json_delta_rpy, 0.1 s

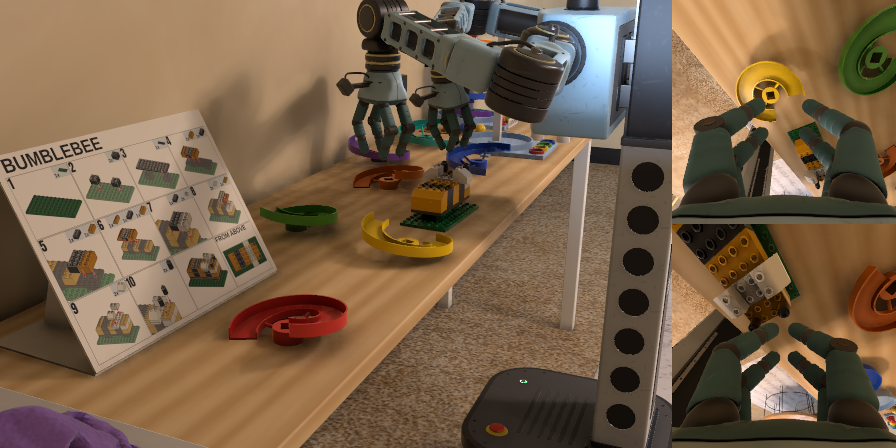R 287 52 138, -10 -15 -98, 84 -54 0, 9, tips 19 -13 131, 19 12 131, -19 12 131, -19 -12 131. L 307 390 190, -1 -1 -100, 87 -50 0, 37, tips 18 27 131, 19 -27 131, -19 -26 131, -19 26 131. Base. Camera -233 1697 492, 41 -86 -30, -90 -43 0

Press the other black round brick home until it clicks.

{"right": {"position": {"x": -8.4, "y": -10.9, "z": 11.1}}}
